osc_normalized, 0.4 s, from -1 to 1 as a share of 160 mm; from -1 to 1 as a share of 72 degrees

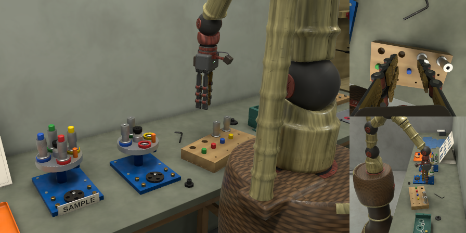R 522 -116 188, 0 1 -100, 42 -91 -1, 38. Base. Camera -416 675 618, 76 -53 -37, -57 -82 1

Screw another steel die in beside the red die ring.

[-0.042, -0.292, -0.244, 0.003, 0.002, 0.224, 0.42, 0.000, 0.000, 0.000]
